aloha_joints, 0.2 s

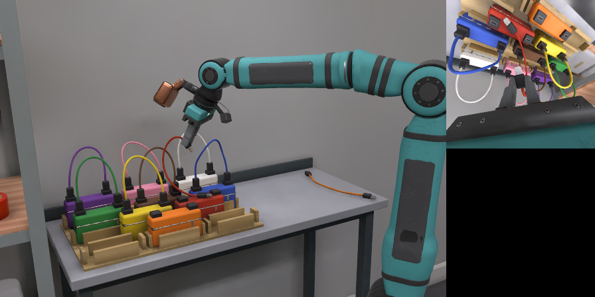R joints -17 -9 103 1 59 -4, 635 181 269, 44 15 -89, -35 94 -1, 19. Base. Camera -441 1145 645, 67 -69 -27, -72 -69 -3
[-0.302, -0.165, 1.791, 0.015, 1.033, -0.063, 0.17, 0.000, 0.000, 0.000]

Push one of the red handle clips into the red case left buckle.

[-0.428, -0.178, 1.893, -0.349, 0.885, 0.576, 0.00, 0.000, 0.000, 0.000]
